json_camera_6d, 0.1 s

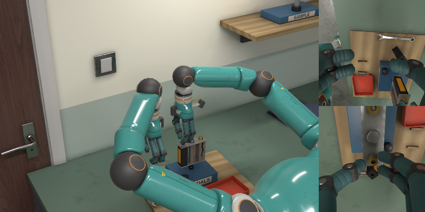R 82 110 1633, 1 88 48, 49 41 -77, 16, tips 0 -17 145, 12 16 147, -12 16 147. L -26 159 1461, 1 88 48, -44 -43 79, 45, tips 0 32 129, 12 -30 131, -12 -30 131. Base. Camera 1962, -1 -87 -49
{"right": {"position": [0.082, 0.110, 1.633], "rotation": [0.871, -0.243, 0.427, 0.491, 0.408, -0.769], "gripper": 0.016, "thumb": [0.000, -0.017, 0.145], "index": [0.012, 0.016, 0.147], "middle": [-0.012, 0.016, 0.147]}, "left": {"position": [-0.026, 0.159, 1.461], "rotation": [-0.898, 0.223, -0.378, -0.439, -0.429, 0.789], "gripper": 0.045, "thumb": [0.000, 0.032, 0.129], "index": [0.012, -0.030, 0.131], "middle": [-0.012, -0.030, 0.131]}, "base": [0.000, 0.000, 0.000]}

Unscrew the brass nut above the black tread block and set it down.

{"right": {"position": [0.083, 0.109, 1.634], "rotation": [1.000, -0.024, 0.015, 0.025, 0.480, -0.877], "gripper": 0.016, "thumb": [0.000, -0.017, 0.145], "index": [0.012, 0.017, 0.147], "middle": [-0.012, 0.016, 0.147]}, "left": {"position": [-0.026, 0.160, 1.461], "rotation": [-0.898, 0.223, -0.378, -0.439, -0.429, 0.789], "gripper": 0.045, "thumb": [0.000, 0.032, 0.129], "index": [0.012, -0.031, 0.131], "middle": [-0.012, -0.031, 0.131]}, "base": [0.000, 0.000, 0.000]}
